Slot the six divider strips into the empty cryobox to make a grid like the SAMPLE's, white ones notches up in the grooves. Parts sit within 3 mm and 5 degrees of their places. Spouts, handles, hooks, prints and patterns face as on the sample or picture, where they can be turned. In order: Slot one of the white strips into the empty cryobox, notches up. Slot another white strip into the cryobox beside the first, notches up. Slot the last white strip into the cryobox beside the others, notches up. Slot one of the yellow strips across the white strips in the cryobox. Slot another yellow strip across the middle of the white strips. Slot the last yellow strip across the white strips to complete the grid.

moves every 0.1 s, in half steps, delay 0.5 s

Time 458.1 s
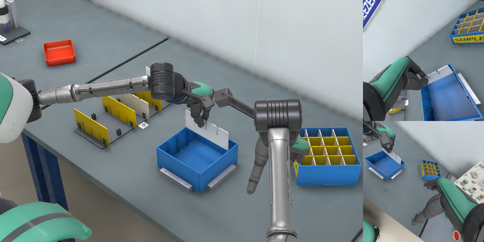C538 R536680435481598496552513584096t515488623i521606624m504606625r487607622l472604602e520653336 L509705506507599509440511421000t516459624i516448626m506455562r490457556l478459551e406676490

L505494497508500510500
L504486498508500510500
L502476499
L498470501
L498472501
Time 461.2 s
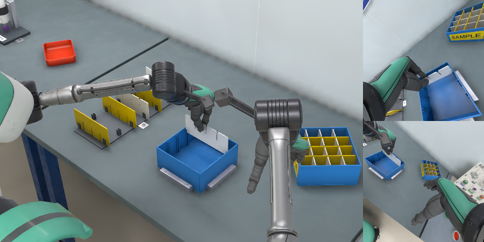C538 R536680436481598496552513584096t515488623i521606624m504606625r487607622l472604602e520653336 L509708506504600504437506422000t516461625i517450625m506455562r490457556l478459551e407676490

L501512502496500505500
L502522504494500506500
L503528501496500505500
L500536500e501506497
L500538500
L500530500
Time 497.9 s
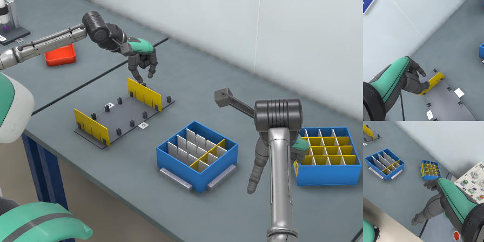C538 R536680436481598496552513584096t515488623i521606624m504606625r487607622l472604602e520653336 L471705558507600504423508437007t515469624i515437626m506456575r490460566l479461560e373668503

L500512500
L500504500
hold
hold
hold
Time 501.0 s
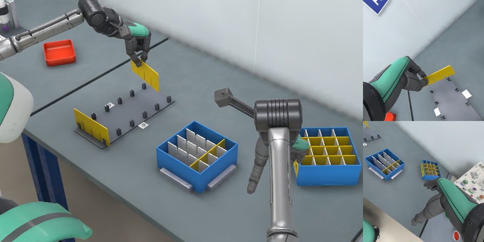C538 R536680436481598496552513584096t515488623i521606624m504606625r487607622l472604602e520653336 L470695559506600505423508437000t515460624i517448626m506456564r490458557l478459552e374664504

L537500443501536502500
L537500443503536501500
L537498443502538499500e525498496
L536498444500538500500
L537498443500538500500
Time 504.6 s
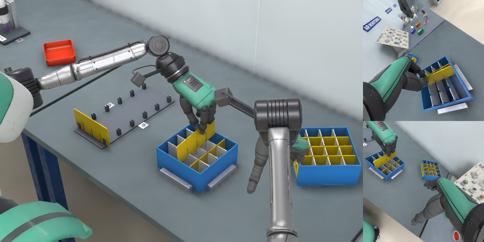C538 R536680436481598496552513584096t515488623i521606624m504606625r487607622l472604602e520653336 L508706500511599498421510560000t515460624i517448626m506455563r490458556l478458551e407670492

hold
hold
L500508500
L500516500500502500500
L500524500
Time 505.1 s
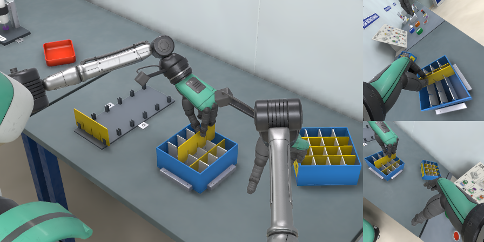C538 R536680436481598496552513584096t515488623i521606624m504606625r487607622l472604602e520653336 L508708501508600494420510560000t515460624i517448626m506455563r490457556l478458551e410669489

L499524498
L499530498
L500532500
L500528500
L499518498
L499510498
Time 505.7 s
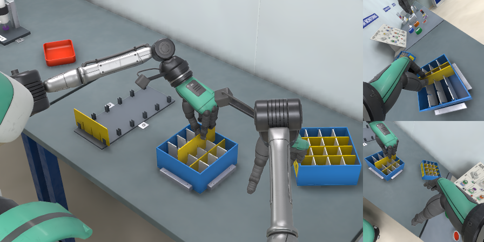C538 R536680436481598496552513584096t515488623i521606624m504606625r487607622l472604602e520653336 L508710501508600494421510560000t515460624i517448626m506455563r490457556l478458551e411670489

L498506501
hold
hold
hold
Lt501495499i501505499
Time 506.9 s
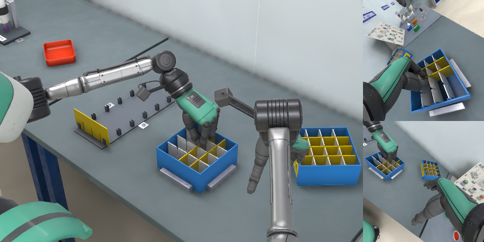C538 R536680436481598496552513584096t515488623i521606624m504606625r487607622l472604602e520653336 L508718500508599494421510560000t515461624i517448626m506455563r490457556l478458551e411673487

L496446500500498500500t500506500i498488500m500500506r500502506l501502506
L489436504500492500500t500500501i500500499m500500504r500500504l500501504
L470448512500482500500t500498500m500499504r500500503l500500503e447496536
L451474518500474500500m500500502r500500502l500500502e421510543
L437494523500468500500i500502500m500500502r500500502e404520541
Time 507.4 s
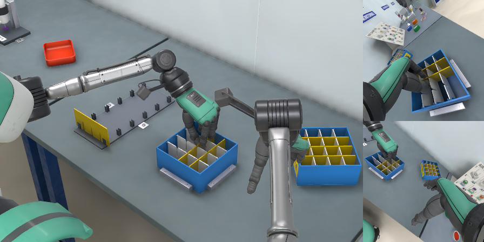C538 R536680436481598496552513584096t515488623i521606624m504606625r487607622l472604602e520653336 L508717501508600494421510560000t515465624i516444627m506455563r490458557l478459551e411673488

L433498523499464498500m500500502r500500502e403518535
L432500521497462499500r500500502l501500501
L432498521498462501500m500500502
L433498523500462500500
L431498524500462500500l500501501
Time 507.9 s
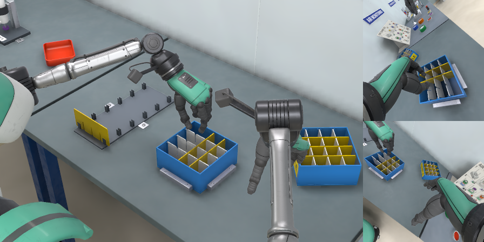C538 R536680436481598496552513584096t515488623i521606624m504606625r487607622l472604602e520653336 L503705503508600495414509551008t515469624i515436625m506456571r490460563l478460557e401671495

L431498524500462500500
L433498523500462500500
L433500523498462501500
L433500523498462501500
L431500524499462503500
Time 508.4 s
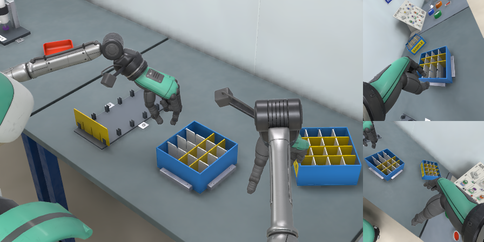C538 R536680436481598496552513584096t515488623i521606624m504606625r487607622l472604602e520653336 L485705509510600498402510519008t515469624i515437626m506456574r490460566l479460559e376674501

L432498526501462502500
L433500523500462500500
L433500523500462500500e442474486
L433500523498462501500
L434498525498462501500
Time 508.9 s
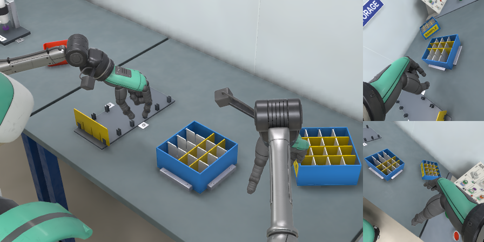C538 R536680436481598496552513584096t515488623i521606624m504606625r487607622l472604602e520653336 L467705516510600501402510485008t515469624i515437626m506456574r490460566l478461560e356673501

L433500523498462501500
L434500525501464502500
L444508519501470502500
L458518514500476500500
L475526509500486500500
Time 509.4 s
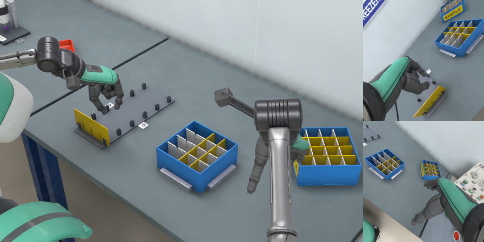C538 R536680436481598496552513584096t515488623i521606624m504606625r487607622l472604602e520653336 L450705523509600504413510452008t515469624i515437626m506456574r490460566l478461560e340667498

L489528504498494501500
L498522501
L500512500
L500504500
hold
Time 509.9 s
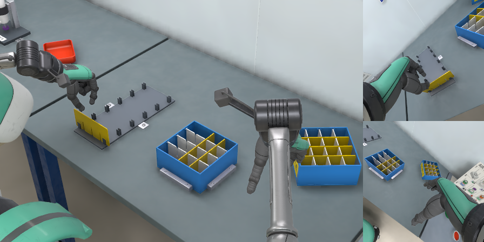C538 R536680436481598496552513584096t515488623i521606624m504606625r487607622l472604602e520653336 L435707528507600506431509429008t515469624i515437626m506456574r490460566l478461560e330663494

hold
L502506499t500498500i501504500
L503514501t500495500i501506500
L501522502i501506500
L500526500t499496500i500506500
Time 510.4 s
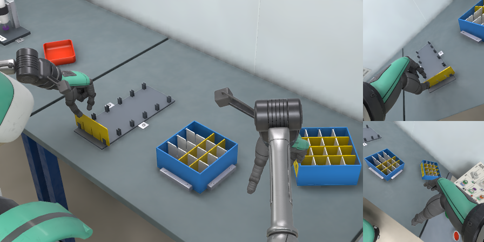C538 R536680436481598496552513584096t515488623i521606624m504606625r487607622l472604602e520653336 L433711529506600506432508427008t515469624i515437626m506456574r490460566l478461560e329663493

L500526500t499496500i500506500
L500520500t500496500i501506499
L500510500t501495500i501505499
Lt500497500i500502500
Lt501496498i501505498
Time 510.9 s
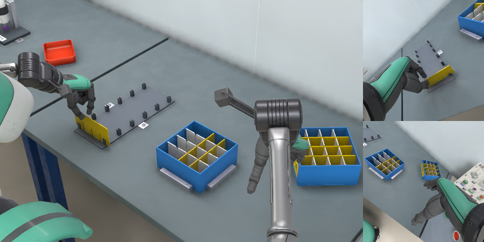C538 R536680436481598496552513584096t515488623i521606624m504606625r487607622l472604602e520653336 L434715529506600506432508427001t515465624i516442626m506456574r490460566l478461560e329664493

Lt501493497i502510496m500500497r500500497l501499498
Lt501492497
L499498498t501491497m500500497r500500497l501499497
L498486496i501506498m500500497r500500497l501500497
L499470498m500500497
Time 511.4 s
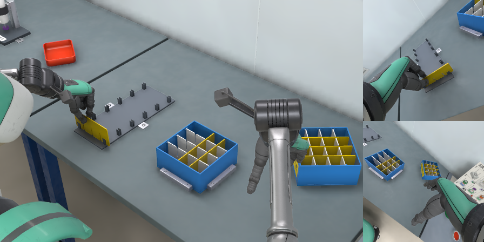C538 R536680436481598496552513584096t515488623i521606624m504606625r487607622l472604602e520653336 L434718529506600506432508427000t515461625i516447626m506456574r490460566l478461560e330665493

L499442498m500500497r500500497l500500498
L499422498
L502412499500502500500i500506498m500500497r500499497l500500498
L510416497500506500500
L526440493501516502500m500500497r500499497l500499498
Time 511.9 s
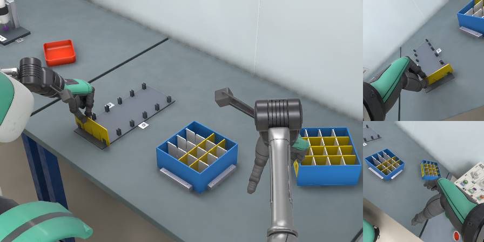C538 R536680436481598496552514584096t515488623i521606624m504606625r487607622l472604602e520653336 L434717529506600505432508427000t516462624i518450625m506456569r490460562l479460556e330665493

L542468486501526502500
L555488484501532502500t502491497m500499498r500499498l500499498e538510520
L558496482502536499500
L560500481502536499500
L560500481502536499500r499499500l500499500
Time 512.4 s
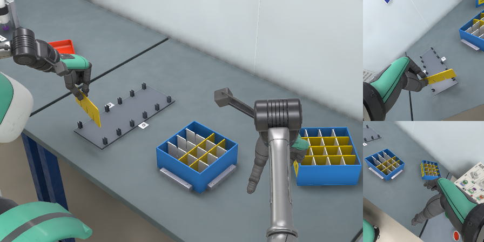C538 R536680436481598496552513584096t515488623i521606624m504606625r487607622l472604602e520653336 L435697529507600506430509429000t514462624i517450625m506456565r490459558l479460553e330662494

L560500481501538502500
L559500479501538502500
L559500479502538499500
L560500481502536499500
L560500481502536499500
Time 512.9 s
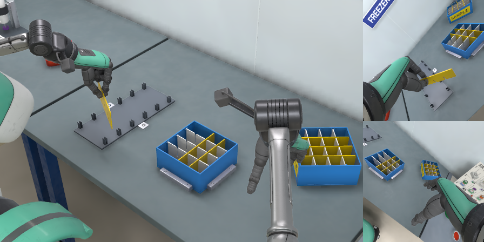C538 R536680436481598496552513584096t515488623i521606624m504606625r487607622l472604602e520653336 L449695524507600505412509453000t514461624i517449625m506455563r490458556l478459551e340665499

L560498481502538499500
L560498481502538499500
L559500479502536499500
L559500479502536499500
L560498481502538499500
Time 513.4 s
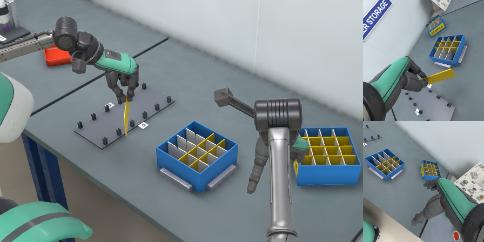C538 R536680436482598496552513584096t515488623i521606624m504606625r487607622l472604602e520653336 L465695518508600504401509485000t514461624i517449625m506455563r490457556l478458551e355669502

L560498481502538499500
L560500481502536499500
L559500479502536499500
L559500479502536499500
L552502483502532499500
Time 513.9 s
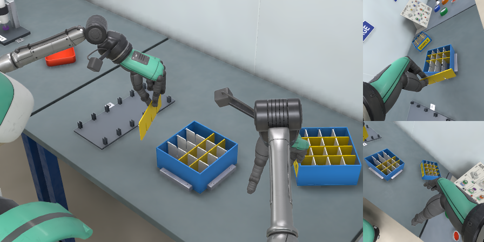C538 R536680436482598496552513584096t515488623i521606624m504606625r487607622l472604602e520653336 L481695513509600502402509519000t514461624i517449625m506455563r490457556l478458551e372671503

L542506486502526499500
L526514490502518499500
L513518495
L503518501
L500512500t503491497
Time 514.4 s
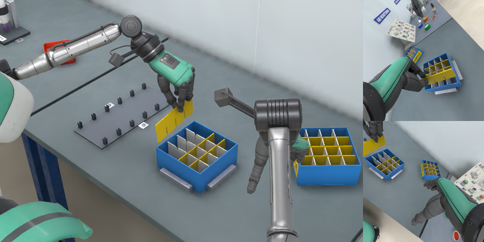C538 R536680436482598496552513584096t515488623i521606624m504606625r487607622l472604602e520653336 L496695508510599499414509550000t514461624i517449625m506455563r490457556l478458551e393669499

L500506500500502500500
hold
L500498500
hold
L498498501500498500500
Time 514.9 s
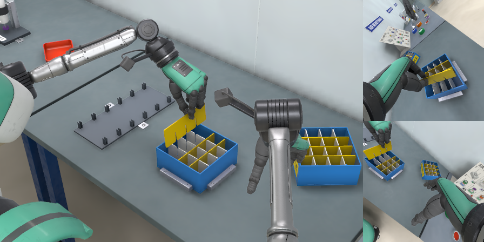C538 R536680436481598496552513584096t515488623i521606624m504606625r487607622l472604602e520653336 L501699506511599499420509559000t514461624i517449625m506455563r490457556l478458551e403668495

L500500500500496500500
L500504500497492499500e492498507
L501504502496492500500
L501502502496492502500
L502500499498494501500
L500500500
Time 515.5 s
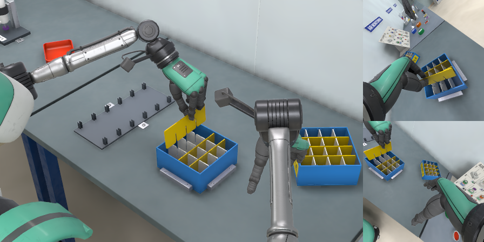C538 R536680436481598496552513584096t515488623i521606624m504606625r487607622l472604602e520653336 L502699506511599499420509560000t515461624i517449625m506455563r490457556l478458551e403669494

hold
L498500501
hold
hold
L499502498
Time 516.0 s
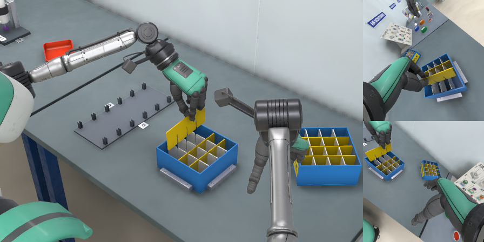C538 R536680436481598496552513584096t515488623i521606624m504606625r487607622l472604602e520653336 L502700506510599497417510554000t515461624i517449625m506455563r490457556l478458551e402668495

L499508498502500499500
L500512500
L500514500
L498512496
L497512495
L496512497498500501500
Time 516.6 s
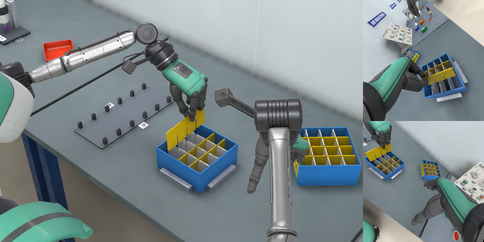C538 R536680436481598496552513584096t515488623i521606624m504606625r487607622l472604602e520653336 L502701506510599497417510554000t515461624i517449625m506455563r490457556l478458551e401669495

L500512500496500502500
L504512503495500503500
L504512503494500506500
L502510504494500506500
L501506502496500505500
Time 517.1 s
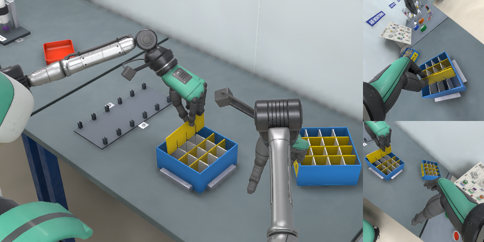C538 R536680436481598496552513584096t515488623i521606624m504606625r487607622l472604602e520653336 L501704506510599498416510554000t515461624i517449625m506455563r490457556l478458551e400671495

hold
hold
hold
L500508500
L500518500
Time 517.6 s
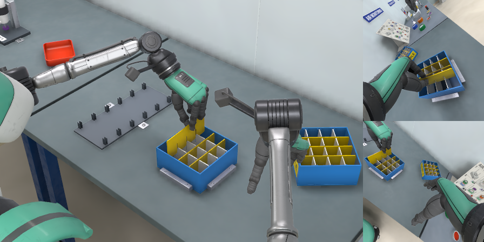C538 R536680436481598496552513584096t515488623i521606624m504606625r487607622l472604602e520653336 L502707506507600493416509554000t515461624i517449625m506455563r490457556l478458551e404671493

L500524500
L500526500
L498530501
L498534501
L500528500
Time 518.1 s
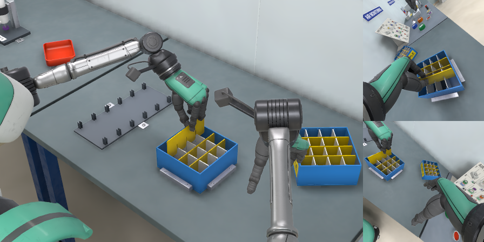C538 R536680436481598496552513584096t515488623i521606624m504606625r487607622l472604602e520653336 L502709506506600493416509554000t515461624i517449625m506455563r490457556l478458551e404671493

L499520498
L499512498
L498506501
L500504500
hold
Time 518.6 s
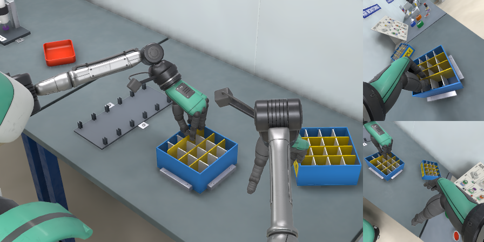C538 R536680436481598496552513584096t515488623i521606624m504606625r487607622l472604602e520653336 L502716506506600493416509554000t515461624i517449625m506455563r490457556l478458551e405674492

hold
hold
Lt502496499i501503499
L498502501t499500500i500499500
L498500501t500501500
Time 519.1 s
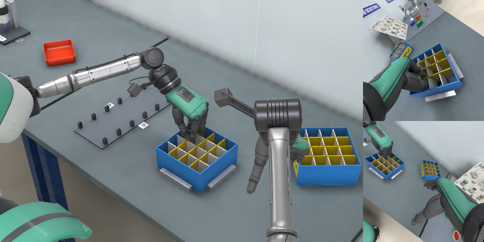C538 R536680436481598496552513584096t515488623i521606624m504606625r487607622l472604602e520653336 L502718506506600493416509553000t515461624i517449625m506455563r490457556l478458551e405675491

Lt500501500i499498501
L500498500t500502500i499497501
L498496501t500502500i499496501
L500484500t501509500i498486501m500501504r500501502l501502502
L499468498t501510500i498484500m500500506r500502506l500501502
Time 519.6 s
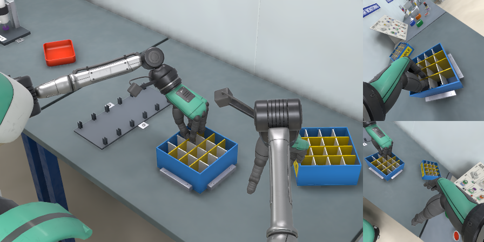C538 R536680436481598496552513584096t515488623i521606624m504606625r487607622l472604602e520653336 L502718506506600493416509553000t514463624i517449625m506455563r490457556l478458551e405675491

L495442498t501507500m500500506l501502505
L484424500499496498500t500502500m500500503l500500504
L460422497499486498500i500500498m500500502r500500502l500501502e438484536
L433436493500478500500m500500502r500500502l500500502
L413450491498474501500
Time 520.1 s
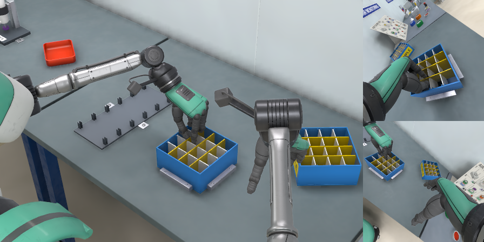C538 R536680436481598496552513584096t515488623i521606624m504606625r487607622l472604602e520653336 L502716506506600493416509554005t515468624i516442627m506456565r490458557l478459552e405675491

L406460490498472501500m500500502r500500502
L406464490498470501500m500500502r500500502l501500502
L408466491498470501500
L416466491500474500500m500500502
L425472493500478500500r500500501
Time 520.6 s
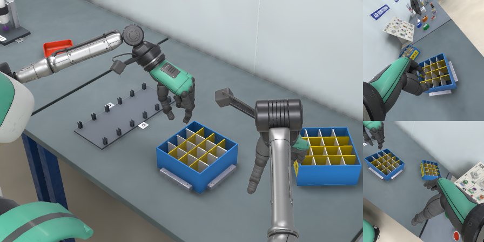C538 R536680436481598496552513584096t515488623i521606624m504606625r487607622l472604602e520653336 L492699506507600494411509544013t515473624i515434625m507455571r490460563l478460557e393671498

L445480496498484501500m500501501
L467488498498490501500
L486494499
L496498500498498501500
hold
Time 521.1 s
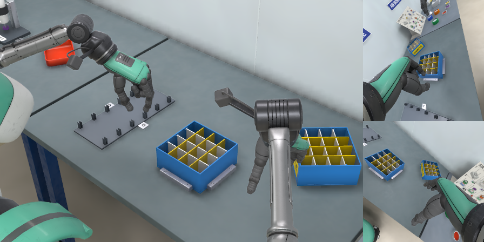C538 R536680436481598496552513584096t515488623i521606624m504606625r487607622l472604602e520653336 L469690504509600496403510520013t515473624i515434625m507456573r490460566l479460559e364670503

hold
hold
hold
hold
hold
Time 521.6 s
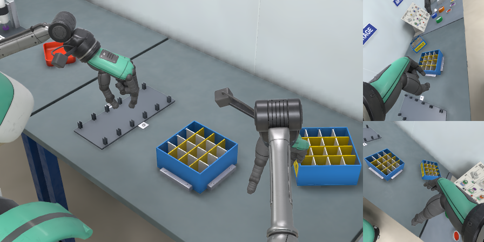C538 R536680436481598496552513584096t515488623i521606624m504606625r487607622l472604602e520653336 L462688503509599495401509513012t515473624i515434625m507457574r490460566l479460559e355669502

hold
hold
hold
hold
hold
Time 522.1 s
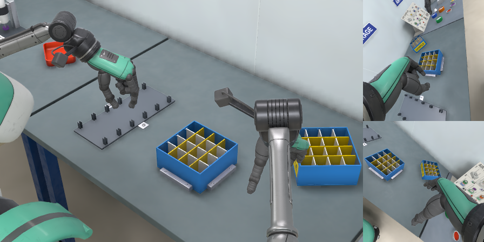C538 R536680436481598496552513584096t515488623i521606624m504606625r487607622l472604602e520653336 L462688503509600495401509513012t515473624i515434625m507457574r490460566l479460559e356669502

hold
hold
hold
hold
hold
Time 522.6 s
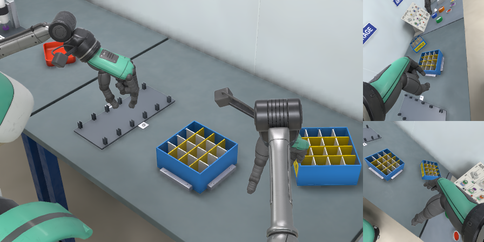C538 R536680436481598496552513584096t515488623i521606624m504606625r487607622l472604602e520653336 L462688503509600495401509513012t515473624i515434625m507457574r490460566l479460559e356669502

done
